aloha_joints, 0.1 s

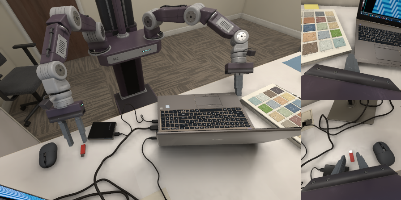R joints 22 52 66 13 33 -23, 642 -382 59, 49 -7 -87, -14 -99 0, 39. L joints 29 71 45 51 48 -86, 683 353 23, 62 -32 -71, -46 -89 -1, 0. Torso joints 498. Camera 1038 -205 555, -67 22 -71, 38 92 -8
[0.499, 1.234, 0.783, 0.894, 0.846, -1.508, 0.00, 0.375, 0.910, 1.147, 0.222, 0.583, -0.393, 0.35, 0.498]

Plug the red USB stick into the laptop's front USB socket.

[0.499, 1.234, 0.783, 0.894, 0.847, -1.508, 0.00, 0.375, 0.924, 1.146, 0.227, 0.571, -0.398, 0.35, 0.498]
